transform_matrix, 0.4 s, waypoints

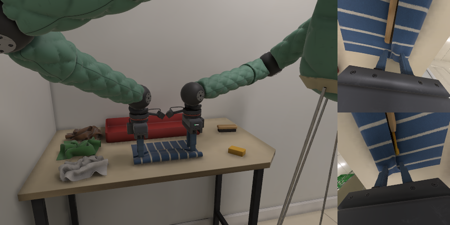R 541 77 33, 0 0 -100, 88 -47 0, 32. L 629 256 32, 0 0 -100, -88 47 0, 32. Base. Camera -55 697 417, 73 -62 -28, -65 -76 0
right matrix: 0.467 0.884 -0.003 0.541 0.884 -0.467 0.000 0.077 -0.001 -0.003 -1.000 0.033; gripper: 0.032
left matrix: -0.470 -0.883 0.000 0.629 -0.883 0.470 0.001 0.256 -0.001 0.000 -1.000 0.032; gripper: 0.032
base: 0.000 0.000 0.000

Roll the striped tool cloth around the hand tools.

right matrix: 0.466 0.885 -0.003 0.540 0.885 -0.466 0.001 0.076 -0.001 -0.003 -1.000 0.017
left matrix: -0.469 -0.883 0.000 0.630 -0.883 0.469 0.002 0.256 -0.002 0.001 -1.000 0.016
